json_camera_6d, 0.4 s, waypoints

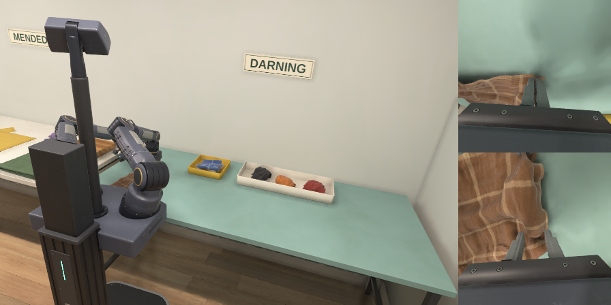R -451 113 1715, -8 92 39, 43 -32 84, 36. L -580 102 1774, 40 91 12, 47 -32 82, 2. Base. Camera 861, 8 -92 -40
{"right": {"position": [-0.451, 0.113, 1.715], "rotation": [-0.898, -0.238, 0.370, 0.432, -0.319, 0.844], "gripper": 0.036}, "left": {"position": [-0.580, 0.102, 1.774], "rotation": [-0.785, 0.273, 0.555, 0.472, -0.316, 0.823], "gripper": 0.002}, "base": [0.000, 0.000, 0.000]}

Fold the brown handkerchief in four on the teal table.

{"right": {"position": [-0.453, 0.139, 1.725], "rotation": [-0.899, -0.237, 0.369, 0.431, -0.320, 0.844], "gripper": 0.036}, "left": {"position": [-0.580, 0.103, 1.774], "rotation": [-0.785, 0.274, 0.555, 0.472, -0.316, 0.823], "gripper": 0.004}, "base": [0.000, 0.000, 0.000]}
